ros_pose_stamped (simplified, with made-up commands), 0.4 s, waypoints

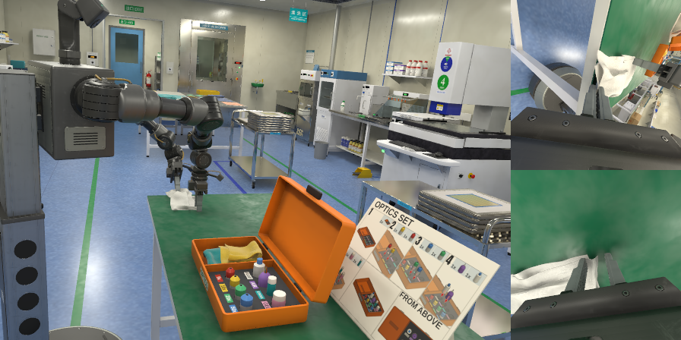R 533 -27 15, 0 0 -100, -32 -95 0, 33. L 555 199 21, -25 -73 -64, -20 -61 77, 3. Base. Camera -307 -1439 607, 60 76 -25, 79 -60 9
right_pose: {position: {x: 0.5334, y: -0.0270, z: 0.0150}, orientation: {x: -0.986, y: 0.164, z: -0.001, w: 0.001}}
right_gripper: {position: 0.0329}
left_pose: {position: {x: 0.5549, y: 0.1995, z: 0.0210}, orientation: {x: 0.894, y: -0.147, z: -0.070, w: 0.417}}
left_gripper: {position: 0.0027}
base: {forward: 0.0000, left: 0.0000, turn_left: 0.000}

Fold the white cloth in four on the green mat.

right_pose: {position: {x: 0.5334, y: -0.0271, z: 0.0147}, orientation: {x: -0.986, y: 0.165, z: -0.001, w: -0.001}}
left_pose: {position: {x: 0.5577, y: 0.2080, z: 0.0254}, orientation: {x: 0.896, y: -0.141, z: -0.071, w: 0.415}}
left_gripper: {position: 0.0000}
base: {forward: -0.0004, left: 0.0000, turn_left: -0.001}
